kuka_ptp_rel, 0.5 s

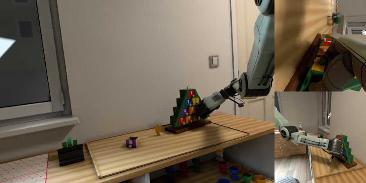R joints 99 45 44 58 -90 -152, 167 -704 88, 43 -60 -67, 81 58 0, 41, tips 19 15 148, 20 96 150, 8 52 90, -13 48 79. Torso joints 618. Base. Camera 372 508 391, 16 -98 -10, -98 -15 -10

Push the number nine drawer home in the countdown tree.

PTP_REL {A1 -0.01, A2 0.07, A3 -0.17, A4 -0.01, A5 0.05, A6 -0.07}
GRIP(41.0)
